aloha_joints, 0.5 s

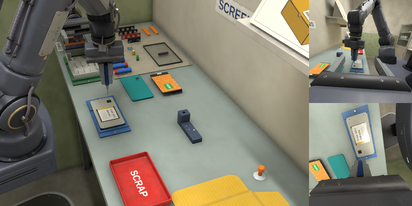R joints -14 27 16 115 -31 54 164, 369 -72 88, 0 0 -100, -93 38 0, 12. L joints 20 38 1 110 53 89 -148, 371 100 163, -21 -98 0, -98 21 0, 94. Torso joints 499. Base. Camera -14 -908 640, 46 68 -58, 83 -55 1
[0.350, 0.655, 0.025, 1.912, 0.925, 1.549, -2.583, 0.85, -0.244, 0.474, 0.287, 2.000, -0.544, 0.941, 2.855, 0.11, 0.499, 0.000, 0.000, 0.000]

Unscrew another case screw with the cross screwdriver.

[0.350, 0.655, 0.025, 1.912, 0.925, 1.549, -2.583, 0.85, -0.241, 0.481, 0.282, 2.005, -0.551, 0.928, 2.854, 0.00, 0.499, 0.000, 0.000, 0.000]
